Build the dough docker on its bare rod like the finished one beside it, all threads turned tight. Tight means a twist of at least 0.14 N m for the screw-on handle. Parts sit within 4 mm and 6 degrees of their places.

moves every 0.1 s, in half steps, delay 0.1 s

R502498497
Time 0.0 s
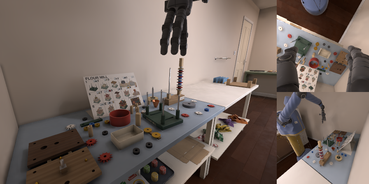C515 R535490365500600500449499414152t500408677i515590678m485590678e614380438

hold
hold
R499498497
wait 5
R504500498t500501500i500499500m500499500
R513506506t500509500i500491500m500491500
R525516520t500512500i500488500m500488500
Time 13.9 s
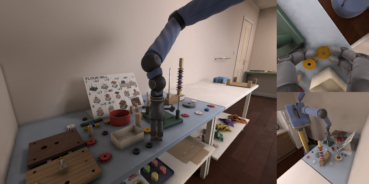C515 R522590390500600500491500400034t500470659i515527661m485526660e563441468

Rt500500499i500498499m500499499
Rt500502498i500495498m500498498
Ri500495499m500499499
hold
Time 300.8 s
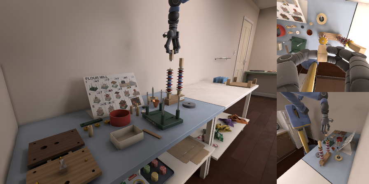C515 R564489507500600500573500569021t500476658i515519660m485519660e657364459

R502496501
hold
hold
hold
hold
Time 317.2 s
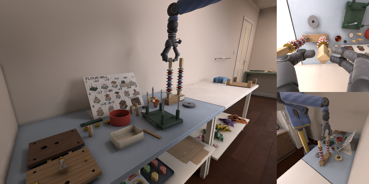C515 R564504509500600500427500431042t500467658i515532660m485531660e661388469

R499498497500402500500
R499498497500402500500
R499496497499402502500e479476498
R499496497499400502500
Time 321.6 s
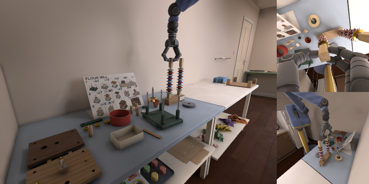C515 R564504509499600500597501524018t500479658i515522660m485517659e648362461

R499500497501602498500
R499500497500604500500
R499498497500604500500e511548520
R501500498499602497500
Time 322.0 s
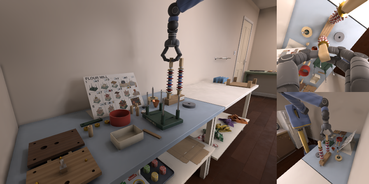C515 R564504509499600500587501450017t500479658i515522660m485516658e654370463

R501500498499602497500
R499500497501602498500e506544516
R499498494500602500500
R501498496500602500500
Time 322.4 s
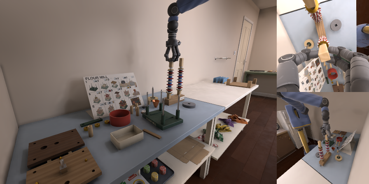C515 R564504509500600500529501404017t500479658i515522660m485516658e658378466

R499500497500600500500e500538514
R499498497498598499500t500507497i500491496m500499500
R499498497498598499500e500540514
R499498497501598498500
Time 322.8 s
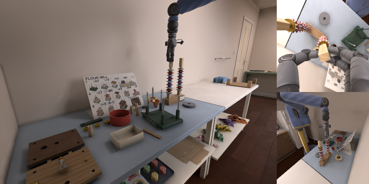C515 R564504509500600500458500409017t500479658i515522660m485516659e660385468

R499498497501598498500
R499498497500598500500e498534511
R499498497500598500500
R499498497500598500500
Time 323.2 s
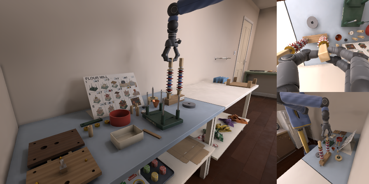C515 R564504509500600500408500460017t500479658i515522660m485516659e662391469

R499498497500600500500e495532511
R499498497500600500500
R499498497500598500500
R499498497500598500500e494530508
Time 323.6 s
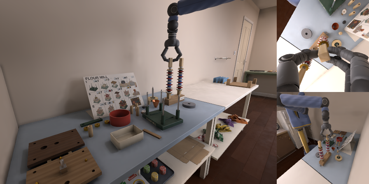C515 R564504509500600500405500532017t500479658i515522660m485516659e664397471

R499498497500598500500
R497498498500598500500e494530508
R499498497501596498500t500506497i500492497m500499501
R499498497501568498500t500503499i500497499m500499500
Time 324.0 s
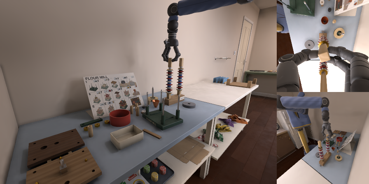C515 R564504509499600500450500586017t500479658i515522660m485516659e665402471

R498498496500528500500t500499500i500501500m500501500
Rt500498500i500502500m500502500
R499498497500500500500t500496500i500504500m500504500
Rt500496500i500504500m500505500
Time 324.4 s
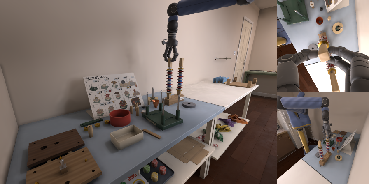C515 R564504509500600500469500595020t500478658i515523660m485517659e665404472

Rt500490500i500510500m500512500
Ri500507500m500511501
Rt500493501m500509501
Ri500501500
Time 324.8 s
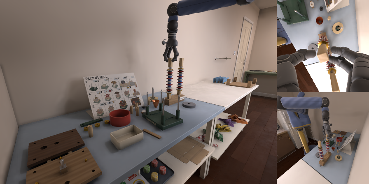C515 R564504509500600500469500595039t500469658i515531660m485528660e665404472

Rt500499500
hold
Rm500501500
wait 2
R499498497500458500500e491500503
R499498497500418500500
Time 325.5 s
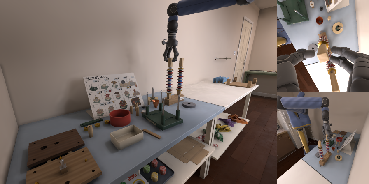C515 R564504509500600500466500594042t500467658i515532660m485531660e665404472

R499498497500402500500
R499496497500402500500e488480499
R499496497500402500500
R499496497500402500500e487486501
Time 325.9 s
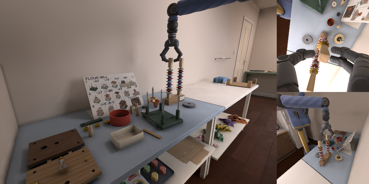C515 R564504509500600500413500549042t500467658i515532660m485532660e664400471

R501498498500402500500
R501498498499402502500
R499498497499402502500
R499496497500402500500e487480498
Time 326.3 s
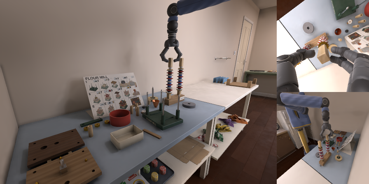C515 R564504509500600499402500479042t500467658i515532660m485532660e663394470

R499496497502402501500
R499498497500402500500
R501498498500402500500e484478499
R499498497500402500500
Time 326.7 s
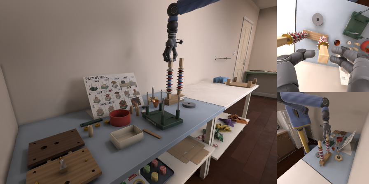C515 R564504509500600500441500419042t500467658i515532660m485532660e661388469

R499496497499402502500
R501498496499402502500e482476498
R501498496502400501500
R499496497502398501500
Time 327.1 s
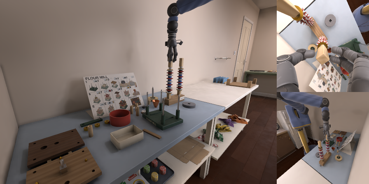C515 R564504509500600499509499400042t500467658i515532660m485532660e659382467

R501496498500398500500e476474496
R501496498500398500500
R499498497499398502500
R499498497499398502500e475472495
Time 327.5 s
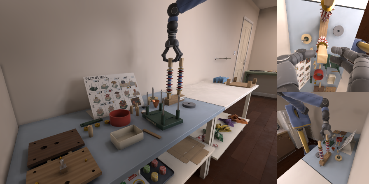C515 R564504509500600500575500434042t500467658i515532660m485532660e655375465

R499498497499398502500
R501496498502398501500
R501496498502396501500e471472492
R501496496499396502500
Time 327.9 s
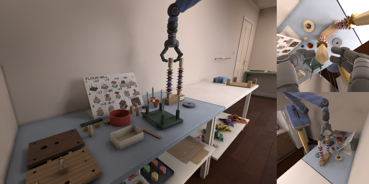C515 R564504509500600500600500504042t500467658i515532660m485532660e651367463

R502496497499398502500
R501496498502398501500e465472491
R499498497500400500500
R499498497500434500500
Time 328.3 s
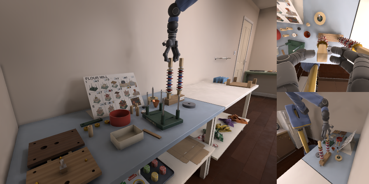C515 R563504509500600500570500572042t500467658i515532660m485532660e645359459

R501496498499474502500
hold
hold
Rt500504500i500496500m500497500
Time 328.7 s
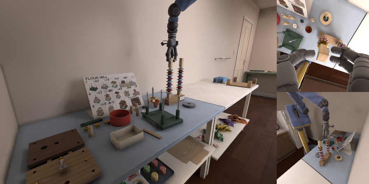C515 R563504509500600499553501585042t500467658i515532660m485532660e643356458

Rt500512500i500488500m500488500
Rt500512500i500488500
Rt500510500i500490500m500489500
Rt500494500i500500499m500495500
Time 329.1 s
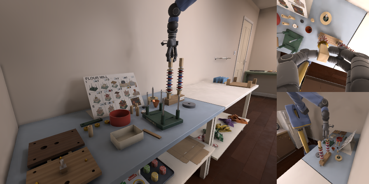C515 R563504509500600499554501584023t500476659i515524661m485520660e643356458

Rt500497499i500497498m500500499
Rt500500497i500495497m500499498
Rt500505497i500494498m500498498
R499498497500506500500t500503498i500496498m500499499
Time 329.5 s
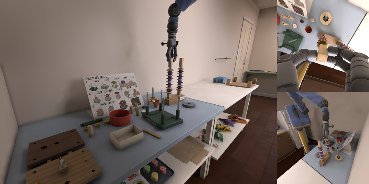C515 R564504509500600499554501584023t500474658i515521660m485519659e643356458

R499498497500538500500t500505499i500494499m500497500
R499496497501576498500e518538520
R502496497501596498500t500505499i500495499m500496499
R501498498500602500500t500505498i500494498m500495498
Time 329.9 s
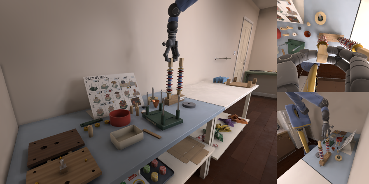C515 R563504509500600500581500559021t500475658i515520660m485518659e645359459

R499498497500604500500t500506497i500494497e519548522
R499498497501604498500t500507497i500493497m500493497
R499498497501602498500t500507498
R499496497501602498500e512546518
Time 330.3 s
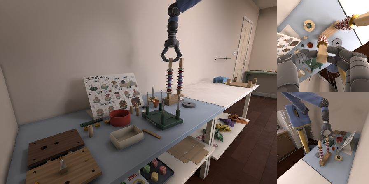C515 R564504509500600500599500487021t500475658i515519660m485518659e652367463

R499496497501602498500
R499498497500602500500
R499498497500604500500e505542518
R499498497501604498500
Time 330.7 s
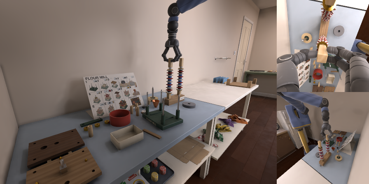C515 R564504509499600500563500423020t500475658i515519660m485518659e656375465

R498498499501602498500e500542517
R499498497498600499500
R501498498498600499500
R501498498500600500500e501538513
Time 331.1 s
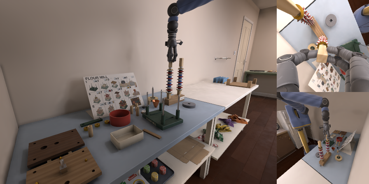C515 R564504509500600500494500400020t500475658i515519660m485518659e659382467

R499498497501598498500
R501498496500598500500
R499498497500598500500e499536512
R499498497500598500500
